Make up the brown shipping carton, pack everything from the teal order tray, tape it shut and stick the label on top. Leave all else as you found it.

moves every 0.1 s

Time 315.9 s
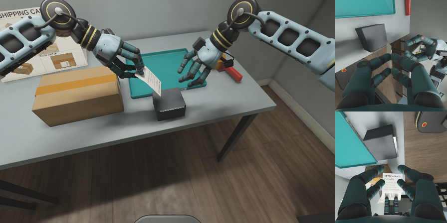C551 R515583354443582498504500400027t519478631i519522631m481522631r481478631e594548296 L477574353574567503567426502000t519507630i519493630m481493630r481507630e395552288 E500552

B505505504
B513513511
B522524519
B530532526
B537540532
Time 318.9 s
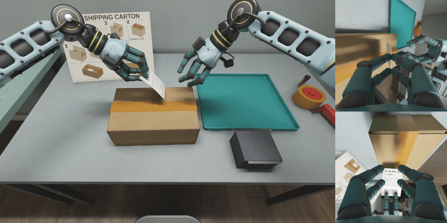C551 R515583354443582498504500400027t519478631i519522631m481522631r481478631e594548296 L482579354574567503567426502000t519507630i519493630m481494630r481507630e397553290 E500552

L511533502
R498500499 L500529500
R488506498 L490524498
R475513499 L485522498
R458523499 L483521498
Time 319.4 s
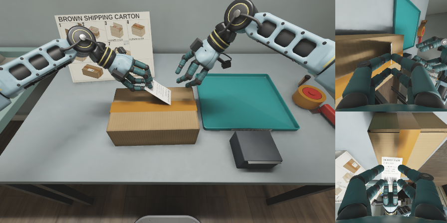C551 R512584354443582498504500400027t519478631i519522631m481522631r481478631e592548297 L482590354574567503567426502000t519507630i519493630m481494630r481507630e397558290 E500552

R447530499500501500500 L484522499
R450535499 L487523499
R460535499 L489522499
R475533499501501501500 L493515498
R486528498 L497508498
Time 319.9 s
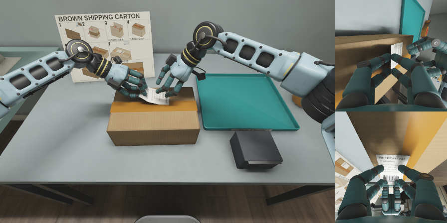C551 R495597355443582498503499400027t519478631i519522631m481522631r481478631e581553302 L477599354575567503567425502000t519507630i519493630m481494630r481507630e396561287 E500552

R494519498
Li500501500m500502499r500497499
Lt500499500m500501500r500499500
L500500499t500501500i500499500m500499500r500501500
Ri500502501 Lt500504500i500497500m500497500r500503500
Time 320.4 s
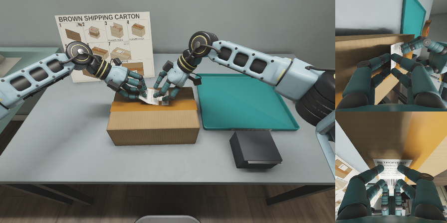C551 R493601355443582499503500400027t518478631i519521630m481522631r481478631e580555302 L477600354574567503567426502000t519507630i519492630m481493630r481507630e395562288 E500552

Lt500506500i500495500m500495500r500506500
Lt500507500i500493500m500492500r500506500
Ri500503501 Lt500505501m500492501r500506501
Lt500503501i500496501m500492501
Ri500503502
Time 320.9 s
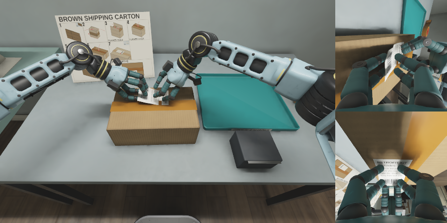C551 R493601355443582499503500400027t518478631i519521630m481522631r481478631e580555302 L477600354574567503567426502013t519515631i519485630m481484631r481514630e395562288 E500552

Lm500496500
Ri500504502 L499499499t500501500
L493498499m500499500
L486498499
L479497499m500501500
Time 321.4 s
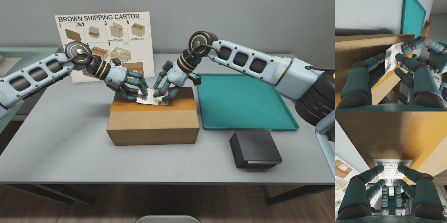C551 R493601355442582498503500400027t518478631i519521631m481522631r481478631e580555302 L476600354574567503567425502016t519516631i519484631m481482631r481515631e394562287 E500552

Ri500504502 L474497499
R501504499 L473496499
Ri500505502 L478498499m500501500
L486498499
hold
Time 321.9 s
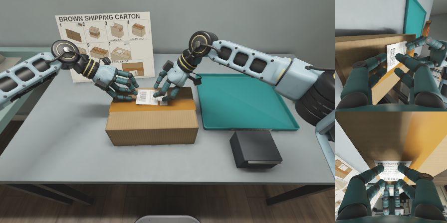C551 R493601355443582498503500400027t519478631i519521631m481522631r481478631e580555303 L467599354574567503567426502016t519516631i519484631m481483631r481515631e392561284 E500552

Ri500505501 Lm500501500
hold
hold
R496495500 L495500499500500505500i500501500m500501500
R489487502i500505502 L490500499499500510500t500496499i500506498m500506498r500495498
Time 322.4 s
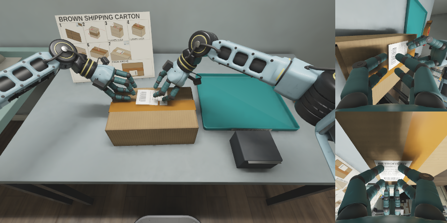C551 R493600355443582498503500400029t519478631i519523631m481522631r481478631e580555302 L466599354573568503568427502015t519516631i519485631m481484631r481515631e391561284 E500552

R472485505 L482499499499500516500t500496500i500504500m500504500r500497500
R456487506i500499500 L477498498499500521500t500498499i500504499m500504499r500497499
R444497504i500497499 L474499497500500523500t500497501i500502501m500502501r500498501
R441505501 L475501498500500523500t500499499i500503499m500502499r500498499
R454511499i500498499 L482507498500500517500t500497499i500505498m500505498r500495498e503487505
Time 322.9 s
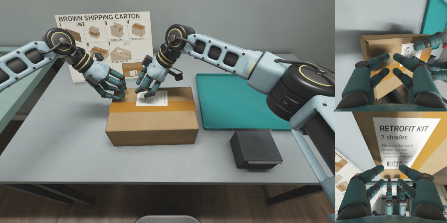C551 R475598357443582498503499400029t519478631i519523632m481522631r481478631e565553305 L456599353553585502585447502005t519511630i519490630m481489630r481511630e391556284 E500552

R473512498501500500500 L490512499t500499500i500502500m500501500r500499500e503493504
R495509498 L497511499500500505500t500497500i500505499m500505499r500496499e502498502
R512505499 Li500503499
R529502500 Lt500501500i500500501m500500501r500501500
R541501500 Lt500498499i500503499m500503499r500497499
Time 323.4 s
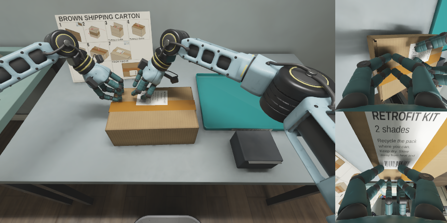C551 R475601357443582498503500400027t519478631i519521631m481522631r481478631e562555306 L455602354547588502588453503000t519510630i519493630m481493630r481508629e392554285 E500552

R549501501 Lt500501501i500496502m500497502r500502502
R551501501 Li500496501m500497501
R548501501
R541500500 L500500499
R526493496 L500500499m500498501
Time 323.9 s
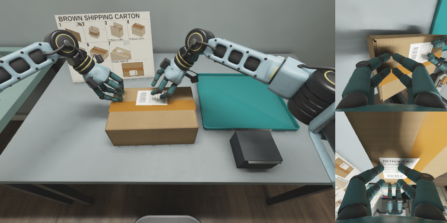C551 R492600358443582499503501400027t519478631i519522631m481522631r481478631e577555303 L454602354547588502588453503003t519510631i519490631m481491630r481510631e392554285 E500552

R507487491i500501501 Lm500498501
R477485484
R451489480 Lm500497501
R437498482
R436506488 Lm500497501
